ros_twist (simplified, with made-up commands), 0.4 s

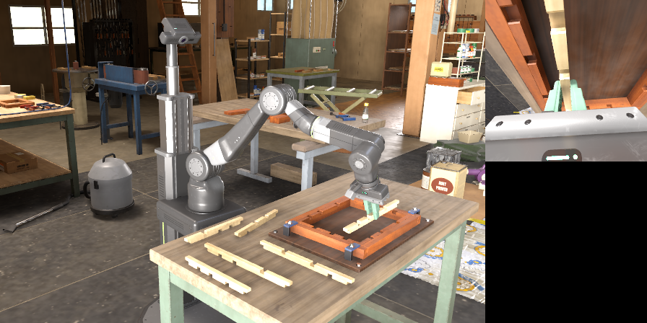R 710 206 76, -4 38 -92, -99 -10 0, 13. Base. Camera 1544 -1032 670, -74 61 -28, 63 77 1

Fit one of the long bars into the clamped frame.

twist: {linear: {x: -0.001, y: -0.001, z: -0.021}, angular: {x: 0.00, y: 0.00, z: 0.00}}
gripper: {position: 0.000}
cmd_vel: {linear: {x: 0.000, y: 0.000}, angular: {z: 0.000}}
